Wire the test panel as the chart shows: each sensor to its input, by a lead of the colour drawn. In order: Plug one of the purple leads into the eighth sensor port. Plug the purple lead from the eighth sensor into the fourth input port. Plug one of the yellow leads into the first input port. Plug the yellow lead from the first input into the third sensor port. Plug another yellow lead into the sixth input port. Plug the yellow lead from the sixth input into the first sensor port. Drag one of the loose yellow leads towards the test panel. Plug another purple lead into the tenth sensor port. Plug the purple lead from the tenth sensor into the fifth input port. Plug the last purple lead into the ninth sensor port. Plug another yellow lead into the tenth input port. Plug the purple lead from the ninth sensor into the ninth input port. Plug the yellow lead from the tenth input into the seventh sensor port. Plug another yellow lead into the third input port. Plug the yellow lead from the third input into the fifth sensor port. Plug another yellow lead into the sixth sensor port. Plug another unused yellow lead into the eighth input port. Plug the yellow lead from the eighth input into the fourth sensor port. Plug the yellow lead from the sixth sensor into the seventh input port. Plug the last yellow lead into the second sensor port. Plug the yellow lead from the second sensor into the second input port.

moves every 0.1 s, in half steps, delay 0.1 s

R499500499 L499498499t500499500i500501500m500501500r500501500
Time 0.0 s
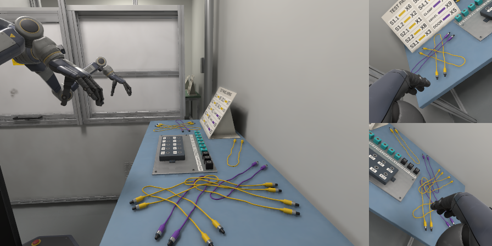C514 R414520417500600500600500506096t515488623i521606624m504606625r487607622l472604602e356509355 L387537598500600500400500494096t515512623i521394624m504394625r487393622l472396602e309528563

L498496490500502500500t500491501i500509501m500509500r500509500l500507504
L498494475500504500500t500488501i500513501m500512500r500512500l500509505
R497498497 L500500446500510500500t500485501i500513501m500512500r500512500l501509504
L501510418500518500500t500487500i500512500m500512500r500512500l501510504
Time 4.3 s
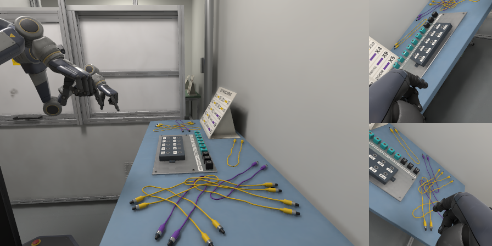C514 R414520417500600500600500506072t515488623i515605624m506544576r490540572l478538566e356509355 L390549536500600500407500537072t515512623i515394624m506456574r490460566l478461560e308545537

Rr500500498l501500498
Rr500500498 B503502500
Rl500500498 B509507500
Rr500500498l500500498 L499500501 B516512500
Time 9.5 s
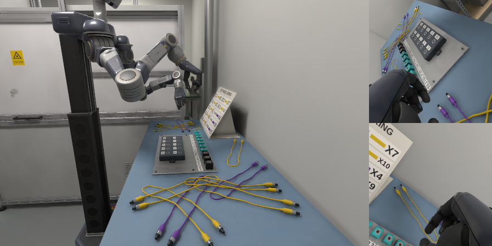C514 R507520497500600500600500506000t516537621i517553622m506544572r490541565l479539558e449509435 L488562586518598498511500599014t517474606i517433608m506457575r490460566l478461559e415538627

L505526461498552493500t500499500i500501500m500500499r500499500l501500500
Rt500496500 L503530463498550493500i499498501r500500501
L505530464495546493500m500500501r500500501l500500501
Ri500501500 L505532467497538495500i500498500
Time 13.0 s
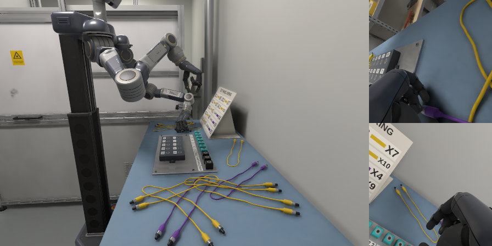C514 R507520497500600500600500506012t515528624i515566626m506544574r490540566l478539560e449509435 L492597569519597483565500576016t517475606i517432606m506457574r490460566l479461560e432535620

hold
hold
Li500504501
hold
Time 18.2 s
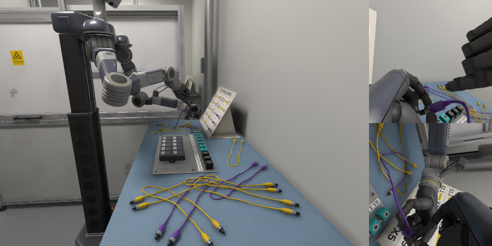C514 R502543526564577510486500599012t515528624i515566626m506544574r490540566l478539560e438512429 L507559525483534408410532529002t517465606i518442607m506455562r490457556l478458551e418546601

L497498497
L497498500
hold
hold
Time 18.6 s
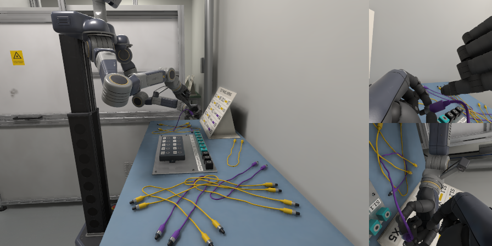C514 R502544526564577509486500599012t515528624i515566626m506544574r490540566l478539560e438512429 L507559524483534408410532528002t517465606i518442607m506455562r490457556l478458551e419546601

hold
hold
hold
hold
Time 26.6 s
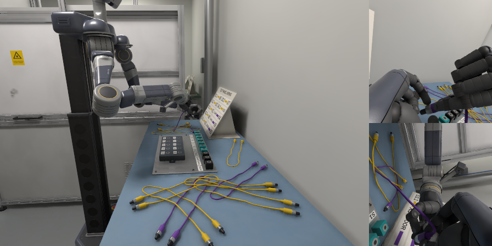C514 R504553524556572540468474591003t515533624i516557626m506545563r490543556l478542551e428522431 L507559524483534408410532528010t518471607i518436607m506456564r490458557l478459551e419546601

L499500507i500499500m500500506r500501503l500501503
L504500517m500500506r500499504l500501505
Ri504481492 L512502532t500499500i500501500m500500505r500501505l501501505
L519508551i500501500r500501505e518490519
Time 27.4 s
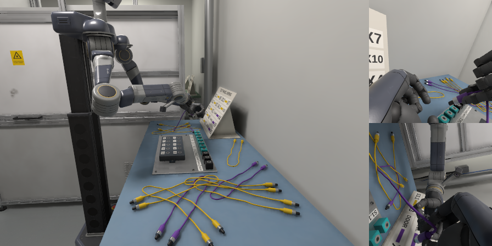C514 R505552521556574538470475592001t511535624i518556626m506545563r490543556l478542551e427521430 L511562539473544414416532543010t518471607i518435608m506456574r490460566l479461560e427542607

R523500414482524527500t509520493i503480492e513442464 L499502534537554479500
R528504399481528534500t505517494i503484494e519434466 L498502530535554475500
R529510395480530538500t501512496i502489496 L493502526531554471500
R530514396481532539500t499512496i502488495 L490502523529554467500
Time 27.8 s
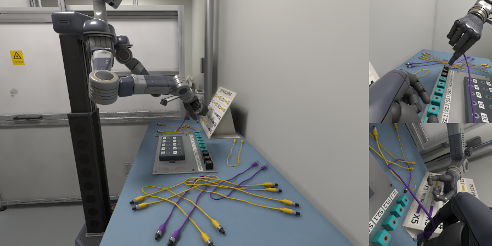C514 R510554501543589518492484598002t519534624i516557626m506545563r490543556l478542551e430509423 L511564548454569445446527579010t518471607i518435608m506456574r490460566l479461560e446529612

R532520397482530538500t498512496i502487495e531452492 L490504523526556464500
R529528400487528536500i502486495e534462501 L487506523520556462500
R526538411489524530500e533480508 L486508525515556459500
R521546425492518525500t499513496i503484494e531498514 L482510527512556457500
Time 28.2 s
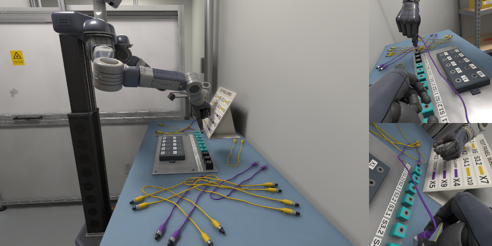C514 R517560477517599500517497598002t518534624i516557626m507545563r490543556l478542551e435499421 L509566554460589477491521597010t518471607i518435608m506456574r490460566l479461560e457518610

R515548444494512516500e525510517 L482510527509554457500
R508548464496506507500t499514496i503483494e515518516 L480512528503554457500
R502542480t500515495i503483493e509518514 L480516528496554459500
R498530493 L481520531493554459500
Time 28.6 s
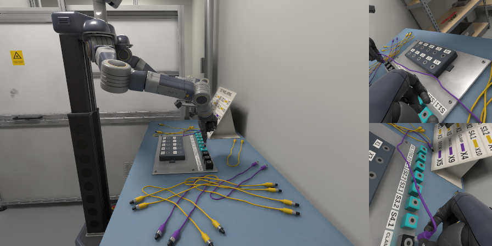C514 R519570466507600496525502597002t517534624i516557626m506545563r490543556l478542551e440500424 L507569560483598493532512594010t518471607i518435608m506456574r490460566l479461560e456517613

R499516501t501516495i503482493 L481522534489552461500
R499506501t501517494i502482493 L481526534486548464500
L483530531487540472500e479510521
Rt501518494i501481492 L487538526489530482500e485506514
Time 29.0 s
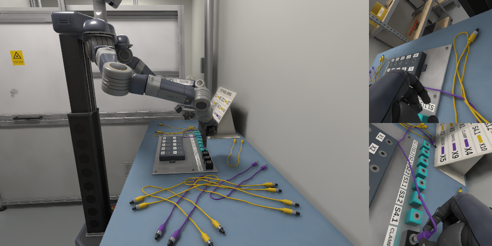C514 R519575465507600496525502597002t516534624i518557626m506545563r490543556l478542551e440503425 L504575567511598485571502571010t518471607i518435608m506456574r490460566l479461560e451521618

Ri502480492 L491538519494518489500
Ri501479491 L494530510
Rt503518493i498479490 L496518504
Rt508518493i494480490 L497508500500500500500
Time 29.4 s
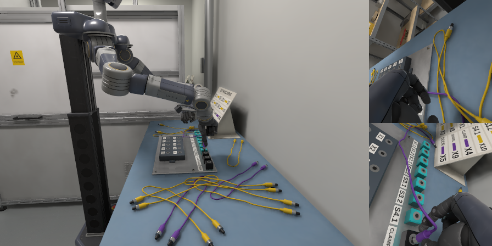C514 R520575465507600496525502597000t512536624i527554626m506545563r490543556l478542551e440503425 L503582570516597480578500562010t518471607i518435608m506456574r490460566l479461560e448523620

Rt511517494i494480490 L497500500
Rt514519493i500479490
Rt512523492i503481492
Rt506524491
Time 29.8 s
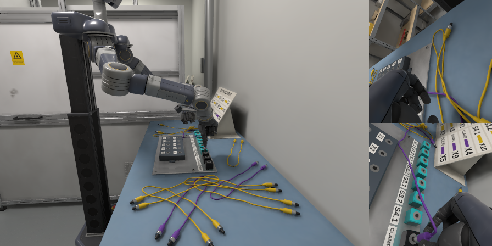C514 R520575465507600496525502597003t518532625i516555625m506545563r490543556l478542551e440503425 L503583570516597480578500562010t518471607i518435608m506456574r490460566l479461560e448523620

R497498503t500516495i502488496
Rt497514496i503486495
Rt496510497i502488495
Rt496510497i502487495
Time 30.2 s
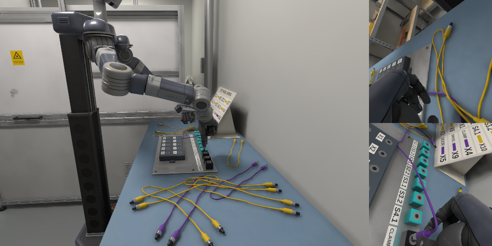C514 R520575465507600496525502597002t521534624i516557626m506545563r490543556l478542551e440503425 L503583570516597480578500562010t518471607i518435608m506456574r490460566l479461560e448523620

hold
Rt497511496
hold
hold
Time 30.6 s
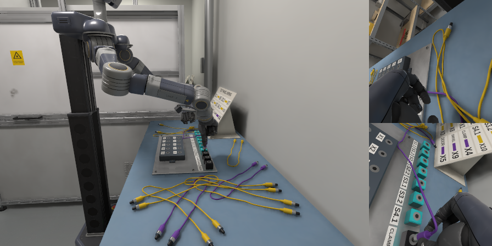C514 R519575465507600496525502597003t518534624i516557626m506545563r490543556l478542551e440503425 L503583570516597480578500562010t518471607i518435608m506456574r490460566l479461560e448523620

hold
Rt500513496i503486495
R499498501501500499500i503485495
R500498500504500496500t500514496
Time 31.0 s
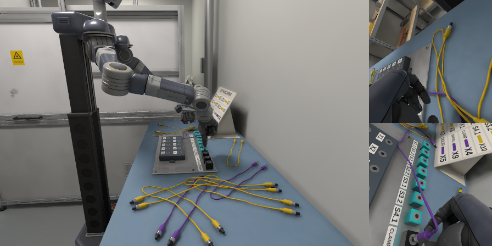C514 R520575465507600496525502597003t517534624i517557626m506545563r490543556l478542551e440503425 L503583570516597480578500562010t518471607i518435608m506456574r490460566l479461560e448523620

R499500499505500494500i502484494
R499502499504500496500t500515495
R499502501i501483493
R499502501
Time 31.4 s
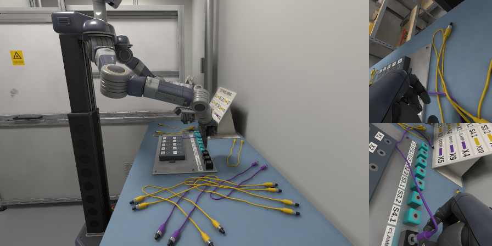C514 R520575465510599499525498597002t516534624i517557626m506545563r490543556l478542551e439505425 L503583570516597480578500562010t518471607i518435608m506456574r490460566l479461560e448523620

R497504500t501516495i503482493
R497506500
R497506500t501517494
R497504503
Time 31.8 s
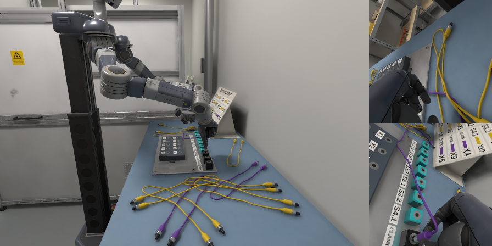C514 R520577465510599499525498597002t516533624i517557626m506545563r490543556l478542551e439505425 L503583570516597480578500562010t518471607i518435608m506456574r490460566l479461560e448523620

hold
Rt502518494i502480492
Rt503520493i503477490
R497500500t503524490i504474487
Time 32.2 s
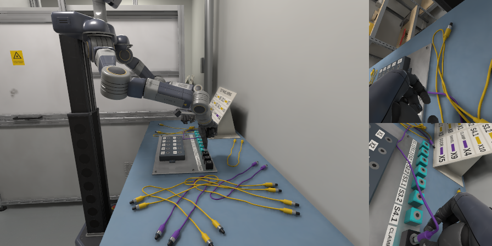C514 R520577465510599499525498597002t515534624i516557626m506545563r490543556l478542551e439506425 L503583570516597480578500562010t518471607i518435608m506456574r490460566l479461560e448523620

R497496500
R497490500
R499486501t503521492i503478490
R499486501t503513496i502485494m500500499
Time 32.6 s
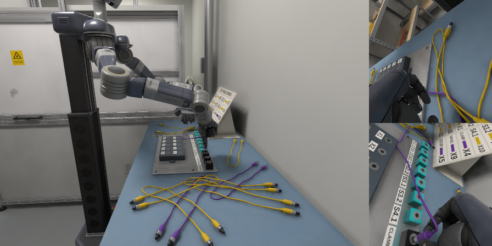C514 R520576465510599499525498597002t515534624i517556626m506545563r490543556l478542551e439505425 L503583570516597480578500562010t518471607i518435608m506456574r490460566l479461560e448523620

Rt503511497i501488495
R497494500
hold
Ri501488496
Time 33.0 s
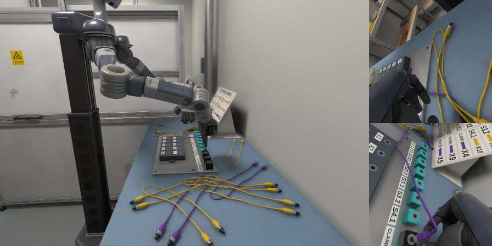C514 R520574465510599499525498597003t516533624i517556626m507545562r490543556l478542551e439505425 L503583570516597480578500562010t518471607i518435608m506456574r490460566l479461560e448523620

hold
hold
hold
hold
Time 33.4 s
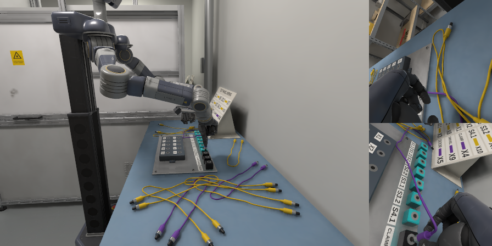C514 R520574465510599499525498597003t516533624i517557626m507545562r490543556l478542551e438505425 L503583570516597480578500562010t518471607i518435608m506456574r490460566l479461560e448523620

hold
hold
R499502501504500501500
R499504501509500502500
R497504500507500501500
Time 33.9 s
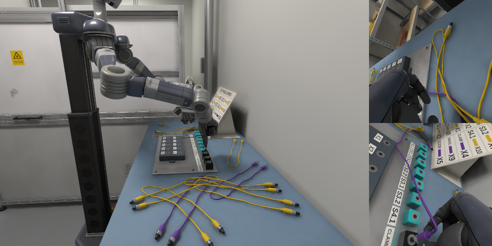C514 R520575465509600501525496597003t516533624i517557626m507545562r490543556l478542551e439505425 L503583570516597480578500562010t518471607i518435608m506456574r490460566l479461560e448523620

R497502500
R496502502
R497504503
R499506501
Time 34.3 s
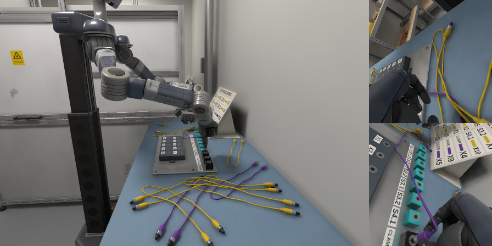C514 R520576465509600504525494597003t516533624i517557626m507545562r490543556l478542551e439507426 L503583570516597480578500562010t518471607i518435608m506456574r490460566l479461560e448523620

R499506501
hold
R497502500
Re507494501
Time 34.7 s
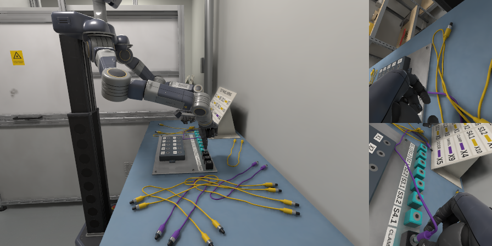C514 R520577465509600504525494597003t516533624i517557626m507545562r490543556l478542551e439507426 L503583570516597480578500562010t518471607i518435608m506456574r490460566l479461560e448523620

Rt501513496i501486495m500500501
Rt501515495i502483493
Rt501511497i502487496
Rt502513496i503486495
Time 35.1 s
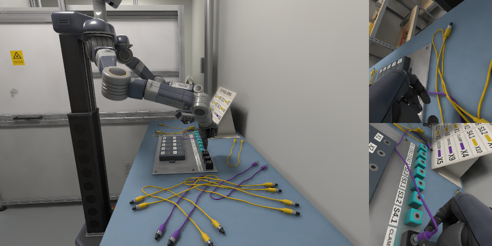C514 R520577465509600504525494597002t516533624i516557626m507545563r490543556l478542551e439506426 L503583570516597480578500562010t518471607i518435608m506456574r490460566l479461560e448523620

Rt502517495i503482493
R497504500t502519493i503480491
R497510500t502522492i504478490
R497514500t503524491i505476489
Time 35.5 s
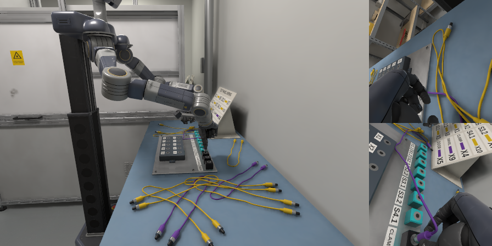C514 R520578465509600504525494597002t516534624i516556626m507545563r490543556l478542551e439507426 L503583570516597480578500562010t518471607i518435608m506456574r490460566l479461560e448523620

R497516500t503525490i505475488
R497518500
R497520500
R497520500
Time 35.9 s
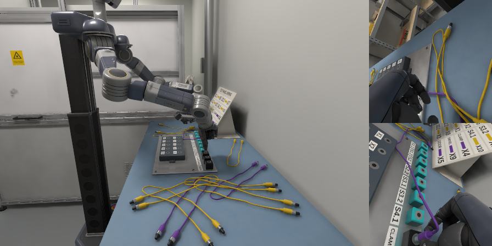C514 R520579465510599504525494597001t515534624i516556626m507545563r490543556l478542551e439508427 L503583571516597480578500562010t518471607i518435608m506456574r490460566l479461560e448523620

R497518500
hold
hold
R497508500 L503482500
R497504500t503518494i504480492 L510462498497496497500
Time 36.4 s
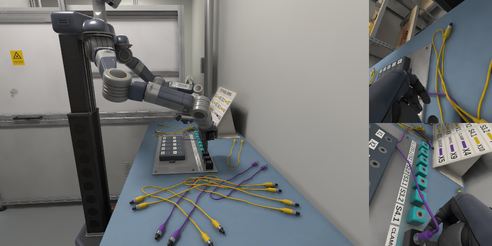C514 R520580465510599504525494597001t515534624i516556626m507545563r490543556l478542551e440508427 L503583570516597480578500562010t518471607i518435608m506456574r490460566l479461560e448523620

Rt501506498i501493498 L532450494491486492500
R496504499t500499500i500501500 L555450490484474485500
R497500500t500498500i500502500 L567474485480466480500
R497492500t500497500i500503499 L569506486480464477500
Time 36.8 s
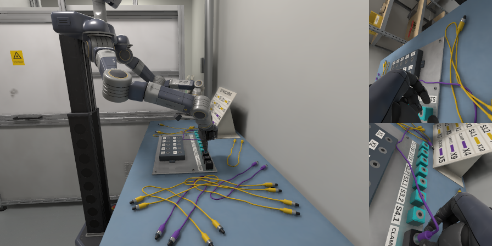C514 R520580465509600504525494597003t515533624i516558626m507545563r490543556l478542551e439508427 L510574569524594476571500570010t518471607i518435608m506456574r490460566l479461560e448522621

R497478500t500496500i500503500 L553532488485472481500
R497468500t500496500i499506499m500498503r500498504l500499503 L536544492492482488500
R496464502t500499500i499504500m500499503r500499504 L518542495
R497462503m500499507r500498507l501498506e505478491 L504530498
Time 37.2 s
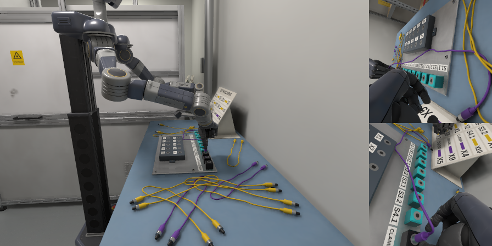C514 R520577465509600504525494597009t515530624i516561626m507545563r490543556l478542551e439507426 L523577566540588472556501583010t518471607i518435608m506456574r490460566l479461560e447525618

R499470501m500500505l501499503 L499514501
R499480501r500500503 L497504503499500499500
Rm500500502r500500502l500500502
Rm500500502r500500502
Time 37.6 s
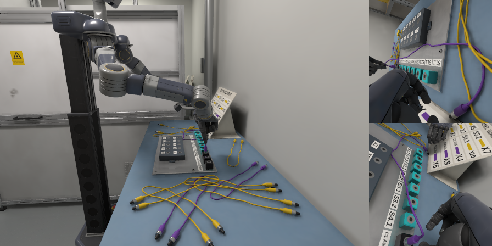C514 R520570465509600504525494597010t515529624i515565626m507543570r490541563l479539556e438503424 L525583566542587472555500584010t518471607i518435608m506456574r490460566l479461560e448525616

Rm500500502 L497498500
Rm499500502r500500501l500500502
Rm499500502r500500501 L497498500503498500500t500502500i500498500
Rm500500502 L500498503510488506500e509492505
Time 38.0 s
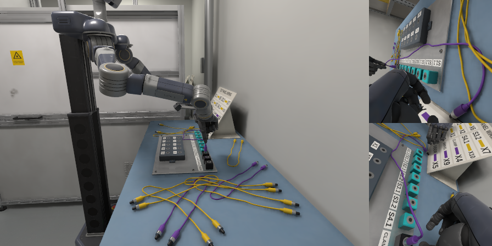C514 R520570465509600504525494597010t515529624i515565626m506543572r490541565l478539559e438503424 L525583566542587473554500584010t518471607i518435608m506456574r490460566l479461560e447526616

L502498504518480516500
L503496505524476518500
L504498504524476518500
L503508503519480514500
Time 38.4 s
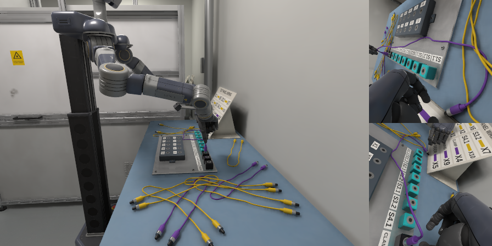C514 R520570465509600504525494597010t515529624i515565626m507543574r490541566l478539559e438503424 L526583567535593492542493591013t518473607i518433608m506456574r490460566l479461560e450523617

L500522503513486509500
L499534504506492505500
L497540503
L497540500
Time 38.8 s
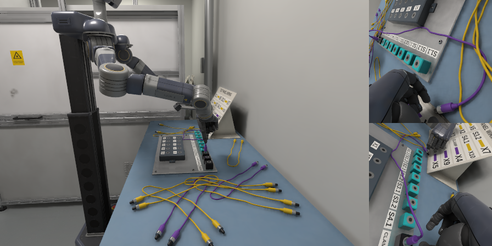C514 R520570465509600504525494597010t515529624i515565626m507543574r490541566l478539559e438503424 L526589568528596503534488593013t518473607i518433608m506456574r490460566l479461560e453522614

L497534500
L496524502
L497514503
L499506501
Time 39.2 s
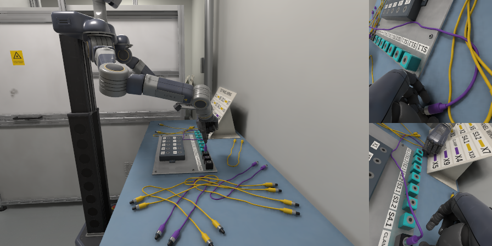C514 R520570465509600504525494597010t515529624i515565626m507543574r490541566l478539559e438503424 L526596568528596502534488593013t518473607i518433608m506456574r490460566l479461560e453523610

L499504501
L499504501t499500500
R499498501 L497508503t499496500i500504501
Lt499495500i500504501
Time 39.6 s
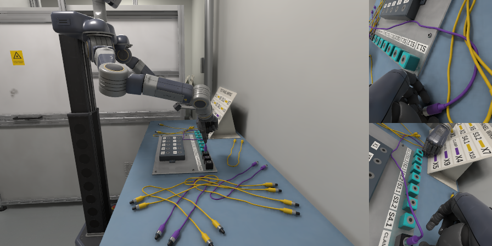C514 R520570465509600504525494597010t515529624i515565626m507543574r490541566l478539559e438503424 L526596568528596502534488593013t518473607i518434607m506456574r490460566l479461560e453523610

L497506503t500495500i500504501
Li500504501
L498506506i500504501
Lt500498500i500504501
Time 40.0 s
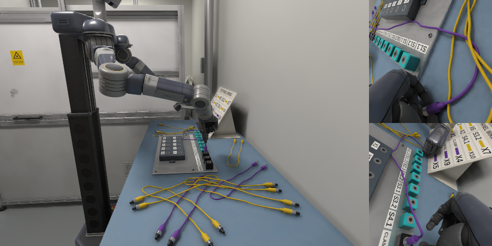C514 R520570465509600504525494597010t515529624i515565626m507543574r490541566l478539559e438503424 L526596567528596502534488593005t517467607i518439607m506456574r490460566l479461560e453523609

Lt500500499i500501500
Lt501497497i501503498m500500497r500500497l500500498
Lt501495496i501505497
Lm500500497r500500497l501500497
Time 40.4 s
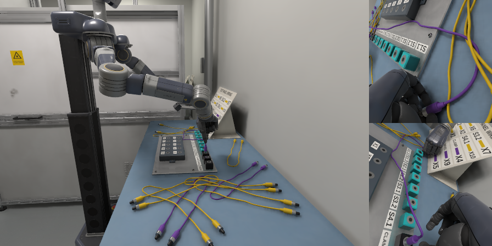C514 R520570465509600504525494597010t515529624i515565626m507543574r490541566l478539559e438503424 L526597567528596502534488593004t518467605i518440606m506456572r490460564l479461558e453523609

Lt500494498i501506498m500500497r500500497
Lt500495499m500500497r500500497l501499498
Li501507498m500500497r500500497l500500498
L496498504m500500497r500500497l500500498
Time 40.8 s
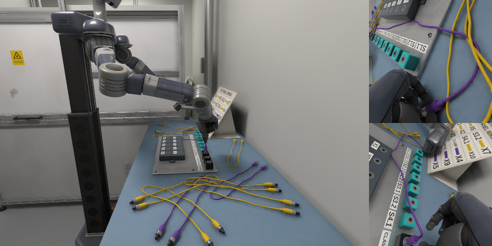C514 R520570465509600504525494597010t515529624i515565626m507543574r490541566l478539559e438503424 L526597567528596502534488593002t518465605i518441606m507456568r490460561l479460555e453523609

L496490504m500500497l500500498
L497478503t500494498i501507497m500500497r500499498l500499498
L496466502t500496499i501505498m500500497r500499498l500499498
L496462502t500499500i501503498m500499498
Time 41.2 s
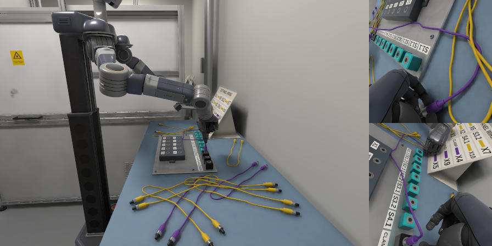C514 R520570465509600504525494597010t515529624i515565626m507543574r490541566l478539559e438503424 L526594568528596502534488593002t518465605i518441607m507456564r490460558l479460553e453523611

L496466502m500499500r499498499l500499499e504488514
L499478501t500498500m500500501r499498500l500499500
hold
hold
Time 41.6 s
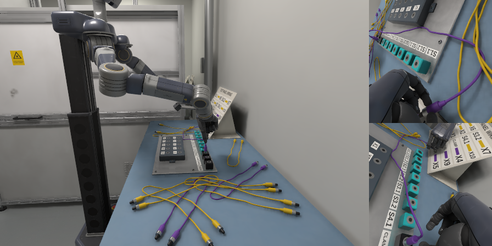C514 R520570465509600504525494597010t515529624i515565626m507543574r490541566l478539559e438503424 L526588568528596502534488593003t518466606i519441607m507455564r490458557l478459552e453521614

L497498500
hold
hold
hold
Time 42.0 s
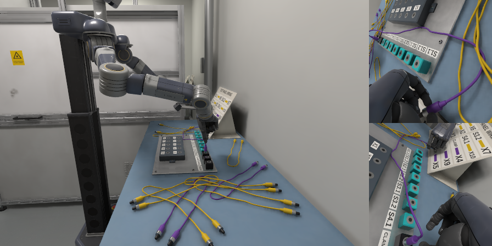C514 R520570465509600504525494597010t515529624i515565626m507543574r490541566l478539559e438503424 L526588568528596502534488593003t518466606i519441607m507455564r490458557l478458552e453521614

hold
R495488509t500498500i500502500 L497484500t500496498i500505498m500500501r500500501
R490476520 L496466499499498501500t500494498i500506498r500500499
R480464544499498492500i500501500 L493448493495490514500i501506497m500500499
R471456566499498480500e469492481 L489440488488480529500i501506497l500500499
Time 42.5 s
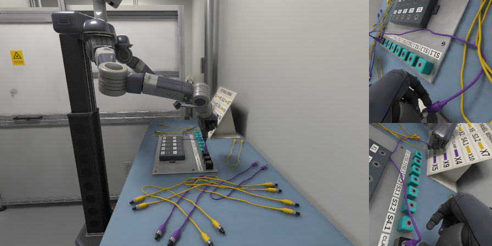C514 R519568466509600504525494597011t515528624i515566626m507543574r490541566l478539559e438502423 L526586568528596502534488593003t518466606i518442607m507456565r490458558l478458552e452521615

R464456583498498472500e462492480 L488444484477470541500r500499499
R460456593499496467500e465498485 L488450484470464549500i501507496
R459458597499494465500e471502490 L488460484466462550500
R461462599501496463500e480500493 L486468485463462548500
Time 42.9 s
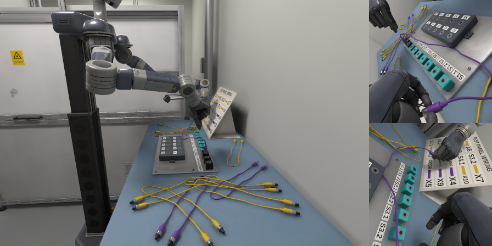C514 R513558484528596503521491597012t515527624i515566626m507543574r490541566l478539559e429501419 L523573564500599490513510599002t518466607i518442607m507456563r490457556l478458551e457517613

R461466599501496463500e493502499 L482472487457460545500
R459468600501494463500 L479474487453460541500
R459470600503494463500 L479478487453462535500
R461472599503494463500 L478482486451462531500t501493497i501508496m500499499
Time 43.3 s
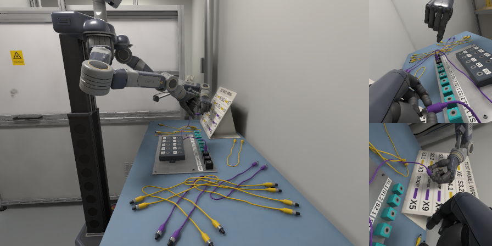C514 R506550505553584504514486598012t515527624i515566626m507543574r490541566l478539559e426502419 L519566559475586455476539589002t517466607i518442607m507456563r490457556l478458551e454521612

R465476597502496464500 L474486485446462527500t501494497i501507496
R469480595502496464500 L470486479445462523500t501493497i501508496
R474486589499496467500 L470486476447464517500t501491496i502509494
R478492582500498473500 L469488475454468513500t501490496i502510494e422552471
